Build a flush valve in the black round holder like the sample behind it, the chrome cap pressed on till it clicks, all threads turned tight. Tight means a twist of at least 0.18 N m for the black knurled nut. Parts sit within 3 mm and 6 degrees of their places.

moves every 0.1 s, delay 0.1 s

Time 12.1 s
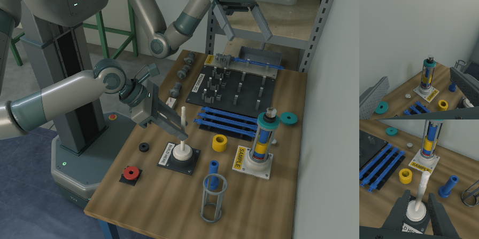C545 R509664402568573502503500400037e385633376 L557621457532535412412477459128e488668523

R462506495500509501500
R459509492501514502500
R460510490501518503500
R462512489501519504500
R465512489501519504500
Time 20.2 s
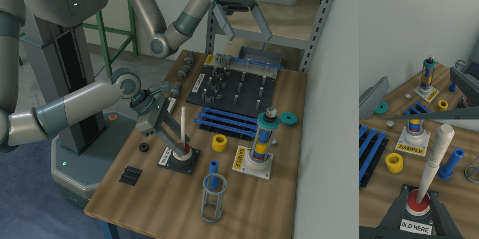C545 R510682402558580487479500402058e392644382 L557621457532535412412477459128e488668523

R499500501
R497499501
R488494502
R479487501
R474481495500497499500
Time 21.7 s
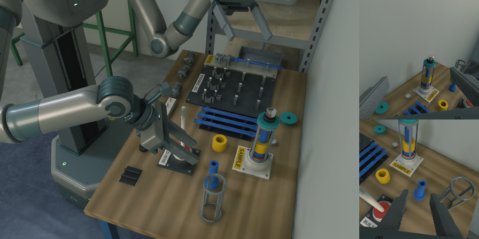C545 R517660379564576509513501401045e389627373 L557621457532535412412477459128e488668523

R519513500499497499500
R510511501
hold
hold
hold
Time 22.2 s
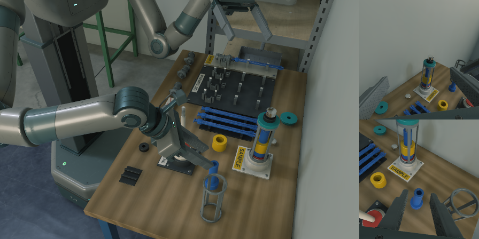C545 R524664379565575511517500401045e397630375 L557621457532535412412477459128e488668523

R503510501
R508521502
R513533503
R516537503
R515533503
R511525502
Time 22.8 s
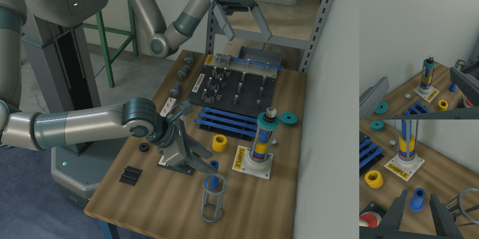C545 R528674380565576511517500401045e401634378 L557621457532535412412477459128e488668523

R505514502
R502506501
hold
hold
hold
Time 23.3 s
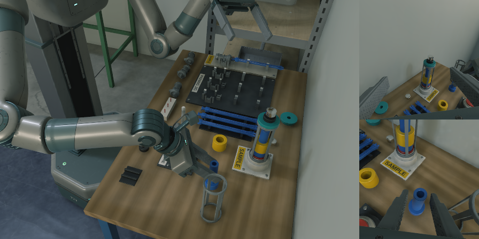C545 R532680380565575511517500401045e403637380 L557621457532535412412477459128e488668523

R499500501500500500473
hold
hold
hold
hold
R500500501500500500493
R500500501500500500504
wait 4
R498488502500501499500
R497474503500502499500
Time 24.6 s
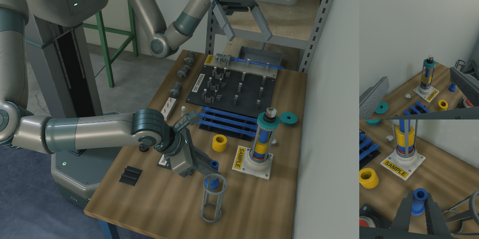C545 R532680380565575511517500401023e404637380 L557621457532535412412477459128e488668523

R495456505500504500500
R492446508500505500500
R490440511500507500500
R488438513500508500500
R487438514500508500500
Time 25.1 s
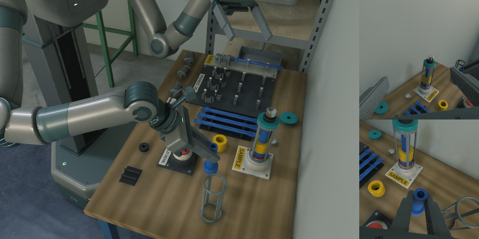C545 R529661382566575506510500400023e402631377 L557621457532535412412477459128e488668523

R486439514500508500500
R484440516500509500500
R482442518500509500500
R480448522500508500500e505474493
R478456525500507500500
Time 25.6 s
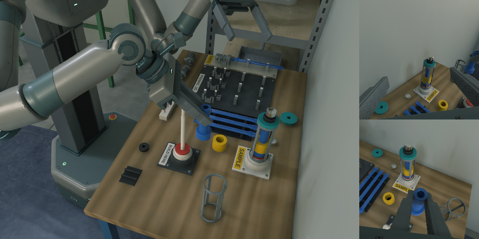C545 R522634389566575497496500400023e403620373 L557621457532535412412477459128e488668523

R475470528501506501500
R474483529501504501500
R479496524
R486503517500501500500
R492506509
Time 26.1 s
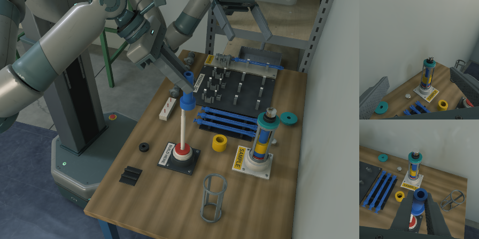C545 R512620400566575491487500401023e404613371 L557621457532535412412477459128e488668524

R496504505
hold
hold
hold
R500506501
R500511501
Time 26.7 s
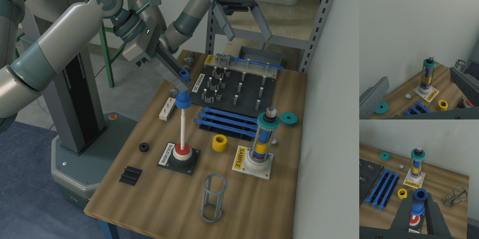C545 R510622402565575491487500401023e403614371 L557621457532535412412477459128e488668524

R499517501
R499520500
R499526501
R499532501
R499539501
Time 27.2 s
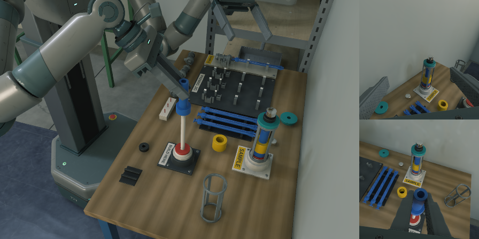C545 R510629402565575491487500401023e400618372 L557621457532535412412477459128e488668524

R499544501
R499548501
R499550501
R499550501
R499548501
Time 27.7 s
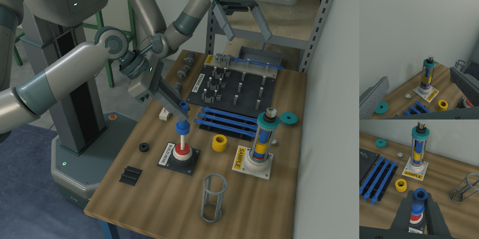C545 R510649402565575491487500401023e394628374 L557621457532535412412477459128e488668524

R499541501
R499533501
R499519501
R500508501
hold
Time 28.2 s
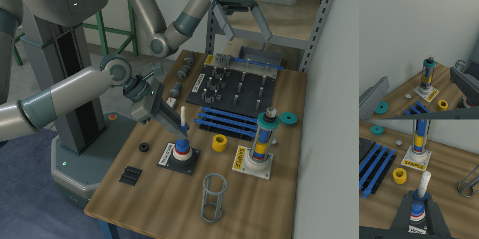C545 R510666402565575491487500401023e389636377 L557621457532535412412477459128e488668524

hold
R499501501500500500523
hold
hold
hold
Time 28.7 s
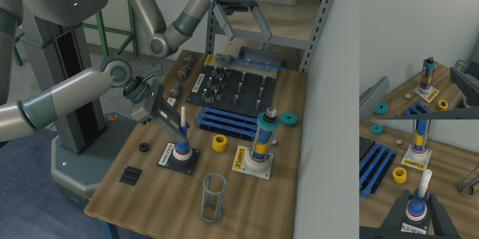C545 R510667402565575491487500401046e389636377 L557621457532535412412477459128e488668524

R494500503
R483500506e486494497
R475502514500501500500e483496498
R474504523500504501500e490503501
R482507536501507502500
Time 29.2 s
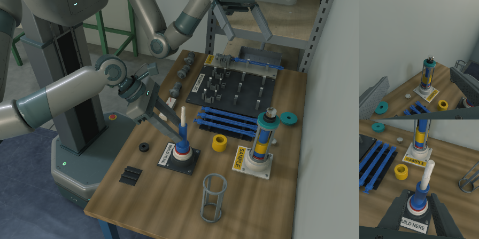C545 R505667404565575491486500401046e385635377 L557621457532535412412477459128e488668524

R494509546501510503500
R506511550501512503500
R516511547501513503500
R525512537501513503520
R533512524501512503500
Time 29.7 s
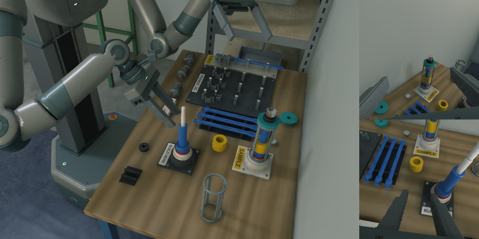C545 R503671423560578483471501404046e399647385 L557621457532535412412477459128e488668524

R540513508501512503500
R546513493501512503500e548496516
R548513481501513503500e544484507
R548511473501512503500e539482506
R541509473501510502500e530488507
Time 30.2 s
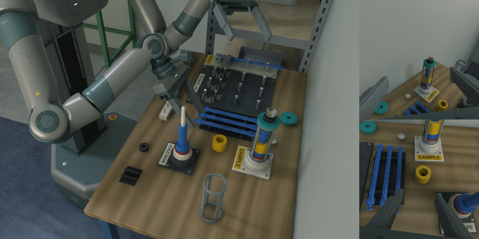C545 R522677426552581473453500412066e423650396 L557621457532535412412477459128e488668523

R531507479
R519504487
R509502494500501500500
hold
hold
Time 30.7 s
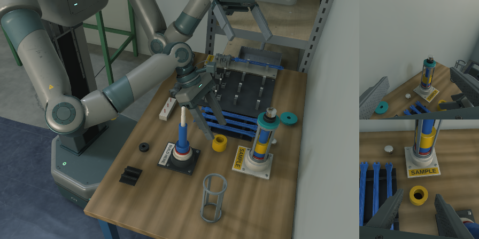C545 R535680418547583469445500416066e432647398 L557621457532535412412477459128e488668523

hold
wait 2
R499500499
R498500499
hold
hold
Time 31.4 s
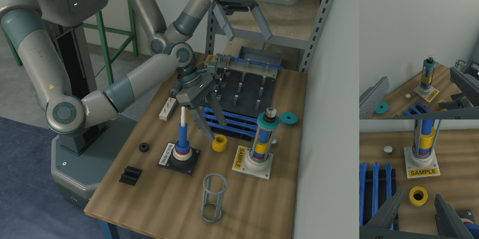C545 R535680417547583469445500417066e432646398 L557621457532535412412477459128e488668524

hold
R502509499
R505518497
R508527496
R509531495
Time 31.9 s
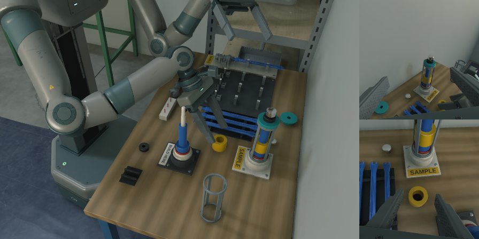C545 R536683416547583469445500417066e432647399 L557621457532535412412477459128e488668524

R508528495
R506521496
R503511498
hold
hold
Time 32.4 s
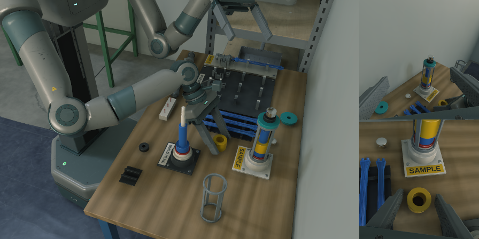C545 R539693414547583469445500417066e432651401 L557621457532535412412477459128e488668524

hold
R499501501500500499473
hold
hold
hold
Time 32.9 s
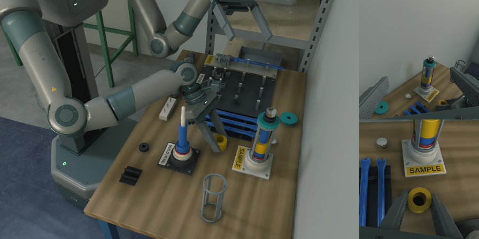C545 R539693415547582469445500417043e431651401 L557621457532535412412477459128e488668523

hold
R500501500500500500494
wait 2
R498489501500499500500
R496476501500498500500
R492460502500495500500
R487450504500492500500
R483444505500490500500
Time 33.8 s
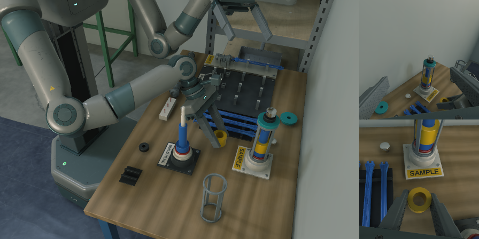C545 R538686415548582470447500415043e431648399 L557621457532535412412477459128e488668524

R480443507500489500500
R478443507500489500500
R477444507500488501500
R476444506500487501500
R475444503500487501500
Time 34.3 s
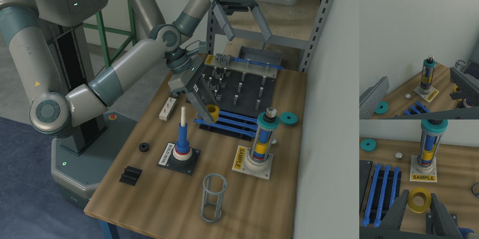C545 R530660417553582478462500407043e428637389 L557621457532535412412477459128e488668524

R474447498500488500500
R473452491501489500500
R474463483501490500500
R476474476500492501500
R478485471500493501500
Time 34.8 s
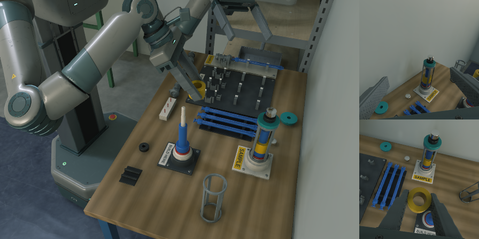C545 R518638415556582489480500402043e421624380 L557621457532535412412477459128e488668524

R480492469500495500500
R485500475
R490508483
R495516492
R498524498
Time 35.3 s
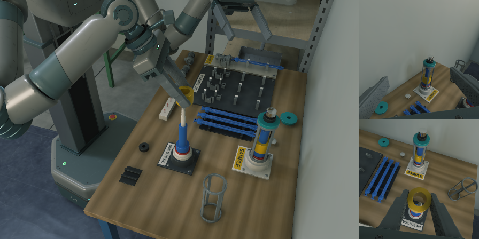C545 R511634403556582493487500401043e407621374 L557621457532535412412477459128e488668524

R499534500
R499541501
R499537501
R500527501
R500515501
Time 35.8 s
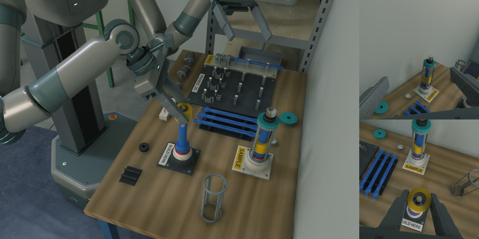C545 R510649402556582493487500401043e402628375 L557621457532535412412477459128e488668523

hold
R499503501
hold
hold
hold
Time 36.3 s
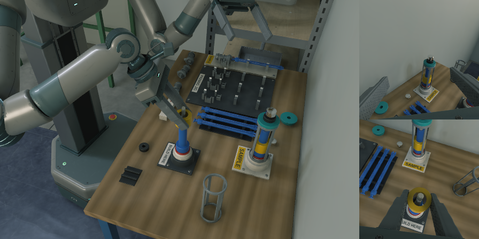C545 R510653402556582492487500401043e400630376 L557621457532535412412477459128e488668524

hold
hold
R500500501
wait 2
R500500502
R499501502
R499503502
R499505501
R499507501500499500500
R499508501
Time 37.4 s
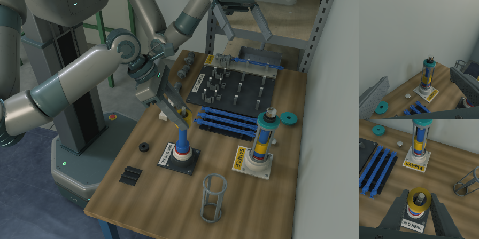C545 R511654402556582492486500401043e400630376 L557621457532535412412477459128e488668524

R499506501
hold
hold
hold
R499513501
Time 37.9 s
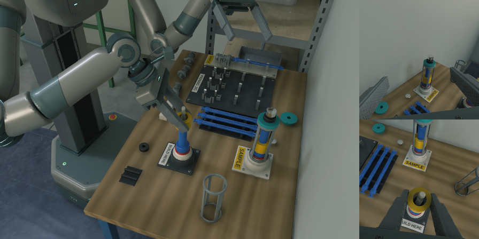C545 R510656402556582493487500401043e400631376 L557621457532535412412477459128e488668524

R500526501
R500539501
R500542501
R499537501
R499528501
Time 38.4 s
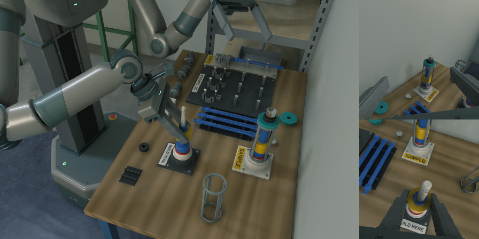C545 R511669402556583493487500401043e397636378 L557621457532535412412477459128e488668524

R499516501
hold
hold
hold
R499500501500500500522
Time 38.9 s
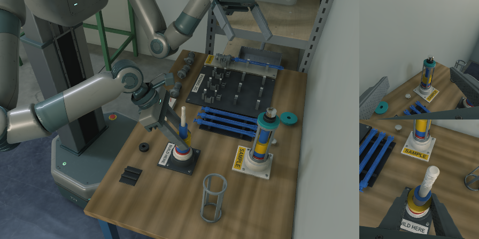C545 R511675402556582493487500401043e395640380 L557621457532535412412477459128e488668523

hold
hold
hold
R499498501
R494490501e499492496
R490480501e497487493
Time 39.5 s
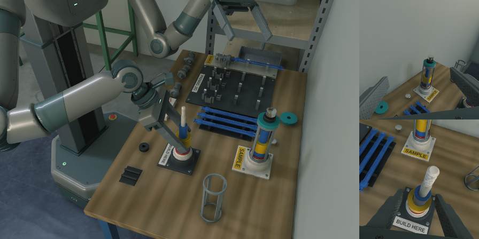C545 R510674402556582493487500401065e395639380 L557621457532535412412477459128e488668524

R491469500500502499500e500484492
R497463499499504499500
R511462495499505498500
R525465492499506498500
R538470487499508497500
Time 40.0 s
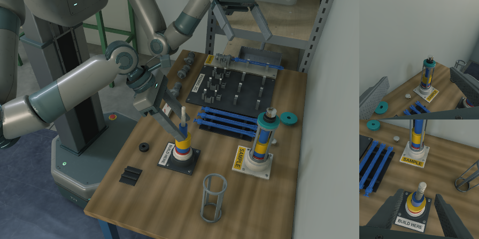C545 R510660401557581490483500402065e397634377 L557621457532535412412477459128e488668523

R546475484499509497514
R544481478499509496500
R537486472499508496500
R524492463498508496500
R513496455498508496500
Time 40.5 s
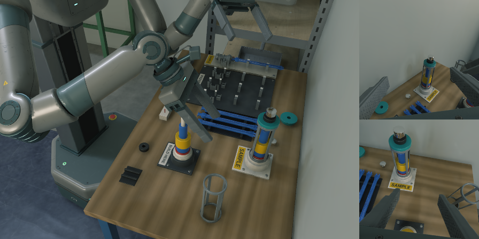C545 R529650392559579481470500405079e414631380 L557621457532535412412477459128e488668523

R500502449498509496500
R491505445498509496500
R484509445499508497500
R482509449499507497500
R485507460
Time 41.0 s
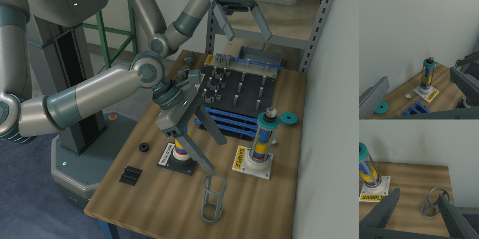C545 R528652368560575472458500409079e409630378 L557621457532535412412477459128e488668523

R489505473499503499500
R494502486
R497501495
hold
hold
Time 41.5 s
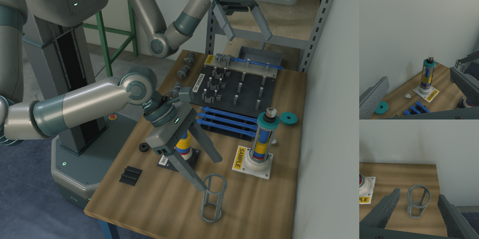C545 R525653358560574470455500411079e404629376 L557621457532535412412477459128e488668523

hold
R502507500
R506515498
R509524496
R510527495
R508524496
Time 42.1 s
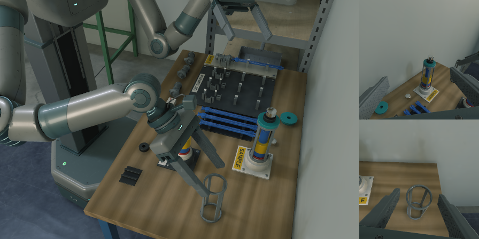C545 R527659357560574470455500411079e405631377 L557621457532535412412477459128e488668523

R506518497
R504510499
hold
hold
hold
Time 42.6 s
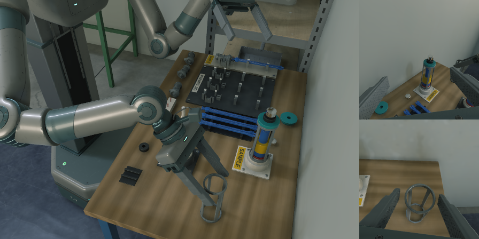C545 R530665356560574470455500411079e406634379 L557621457532535412412477459128e488668523

R499500501500500500474
hold
hold
R499500500500500500495
hold
hold
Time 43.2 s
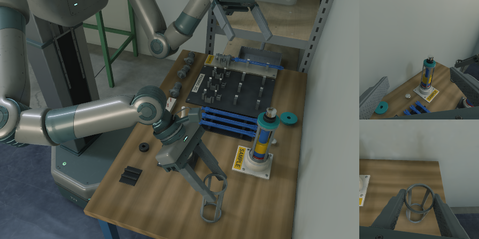C545 R530665356560574470455500411057e406634379 L557621457532535412412477459128e488668523

hold
R499488503
R498476505499499499500
R496460510
R493450515500498500500
R492445521
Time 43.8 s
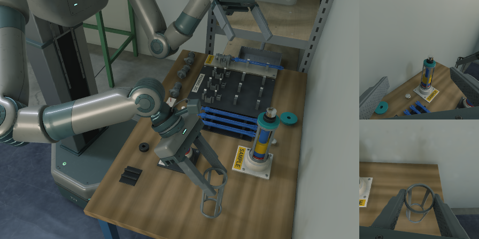C545 R529658357561574470455500411057e406632378 L557621457532535412412477459128e488668523

R491443524500498500500
R490444526500497500500
R488445527
R488446528500497500500
R488447530500497500500
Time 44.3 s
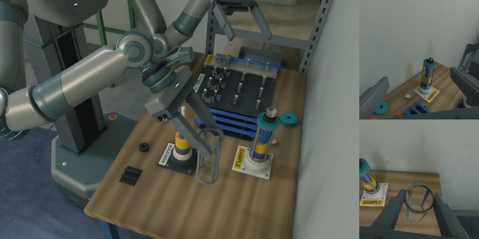C545 R525632367562574472458500409057e408622375 L557621457532535412412477459128e488668523

R487450534
R485454538501498501500
R482462543500497501500
R480470547e509482498
R480481550500498500500e505478497
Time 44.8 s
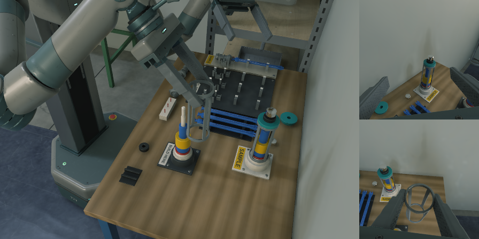C545 R518610383562574474462500408057e414612373 L557621457532535412412477459128e488668523

R481490548e500474495
R485500537e494477494
R489508525501499500500e493488496
R494516513
R497524506
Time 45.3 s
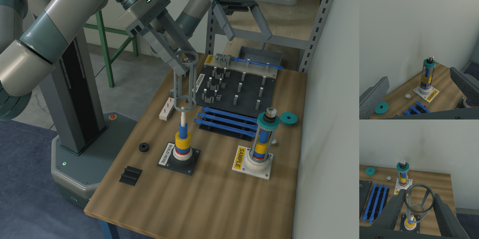C545 R510606401563573475463499407057e413602371 L557621457532535412412477459128e488668524

R499536502
R499547501
R499553501
R499552501
R499542501
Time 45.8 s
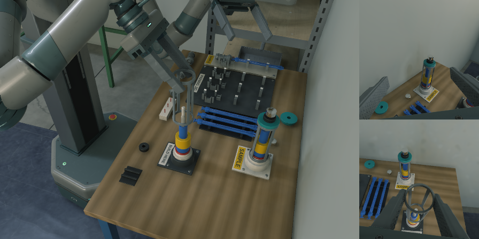C545 R510623402563574476464500407057e408611372 L557621457532535412412477459128e488668523

R499528501
R499515501
R499508501
hold
hold
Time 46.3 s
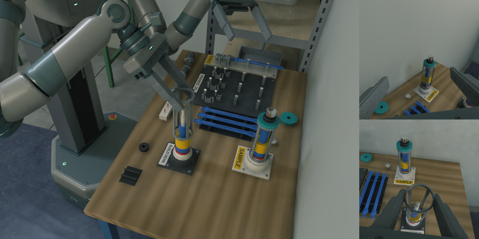C545 R510635402563574476464500407057e404618372 L557621457532535412412477459128e488668523

hold
R500505501
R501511500500500501500
R501518500501500501500
R500523501
